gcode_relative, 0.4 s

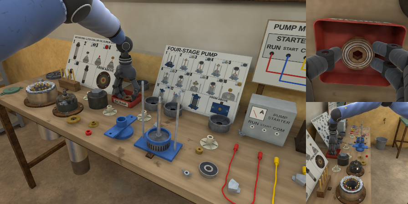R 939 51 31, 0 -1 -100, -27 96 -1, 48, tips 0 -36 176, 15 34 178, -15 34 178. Camera 407 -684 486, 62 63 -48, 72 -69 2

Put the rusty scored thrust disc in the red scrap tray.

G91 G1 X0.1 Y-0.1 Z-3.5 A0.0 B0.0 C0.0 S33.5
M100 (thumb) 0.0 -22.0 7.7
M100 (index) 0.0 17.3 5.4
M100 (middle) 0.0 16.3 5.4
